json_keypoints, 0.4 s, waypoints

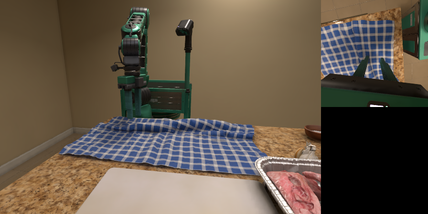R 678 53 972, 0 1 -100, -94 33 1, 44. Camera 1426 323 1207, -95 -20 -25, -20 98 0
{"arm": {"points": [678.0, 52.6, 1091.8, 707.9, 42.8, 971.7, 647.2, 64.0, 972.0]}}

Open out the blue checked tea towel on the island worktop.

{"arm": {"points": [616.4, -4.1, 1085.5, 648.5, -7.7, 965.5, 584.5, -0.8, 965.5]}}
